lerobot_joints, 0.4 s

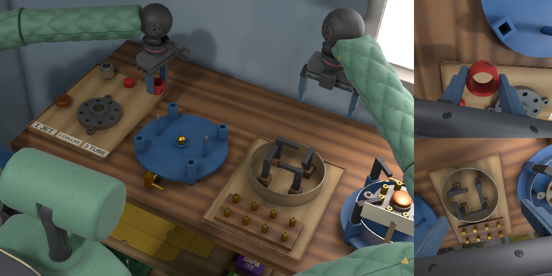R joints 131 52 -101 101 -61 106 -129, 677 -298 258, 0 0 -100, 0 -100 0, 110. L joints 116 46 -96 109 110 -96 -36, 700 182 102, 0 0 -100, -99 15 0, 45. Torso joints 329. Camera -453 -546 1188, 65 32 -69, 47 -88 4
{"right_j1.pos": 131.5, "right_j2.pos": 52.0, "right_j3.pos": -100.8, "right_j4.pos": 101.4, "right_j5.pos": -60.8, "right_j6.pos": 106.3, "right_j7.pos": -128.8, "right_grip.pos": 100, "left_j1.pos": 115.7, "left_j2.pos": 46.2, "left_j3.pos": -95.9, "left_j4.pos": 108.8, "left_j5.pos": 110.4, "left_j6.pos": -95.9, "left_j7.pos": -35.9, "left_grip.pos": 41, "t1.pos": 328.7}

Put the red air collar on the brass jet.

{"right_j1.pos": 131.4, "right_j2.pos": 52.0, "right_j3.pos": -100.8, "right_j4.pos": 101.4, "right_j5.pos": -60.8, "right_j6.pos": 106.2, "right_j7.pos": -128.8, "right_grip.pos": 100, "left_j1.pos": 118.7, "left_j2.pos": 41.0, "left_j3.pos": -94.7, "left_j4.pos": 113.0, "left_j5.pos": 114.8, "left_j6.pos": -94.6, "left_j7.pos": -19.6, "left_grip.pos": 32, "t1.pos": 329.2}
